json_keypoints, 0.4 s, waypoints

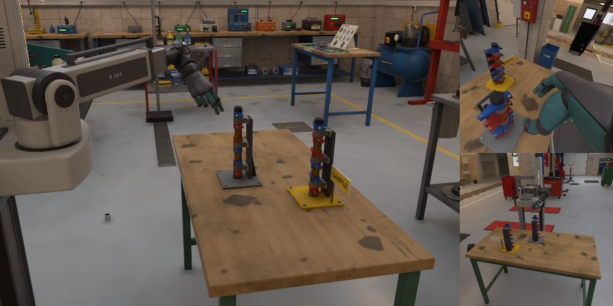R 544 267 288, 44 5 -90, 10 -100 0, 56, tips 15 12 122, 24 83 123, 6 83 123, -8 31 78, -18 32 71. Base. Camera 271 -1123 637, 21 92 -34, 97 -23 0
{"arm": {"points": [491.1, 261.7, 395.4, 540.3, 305.1, 288.0, 547.8, 229.5, 287.7], "thumb": [15.0, 12.3, 121.9], "index": [24.0, 83.0, 122.9], "middle": [6.4, 83.4, 123.0], "ring": [-8.3, 31.1, 78.5], "little": [-18.4, 32.4, 70.5]}, "base": [0.0, 0.0, 0.000]}

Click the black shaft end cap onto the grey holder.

{"arm": {"points": [440.7, 258.6, 369.6, 515.1, 295.3, 275.0, 513.0, 219.2, 274.4], "thumb": [15.0, 12.4, 122.0], "index": [23.8, 82.9, 123.0], "middle": [6.4, 83.2, 123.0], "ring": [-8.2, 31.0, 78.3], "little": [-17.9, 32.9, 70.3]}, "base": [-0.2, -0.1, 0.000]}
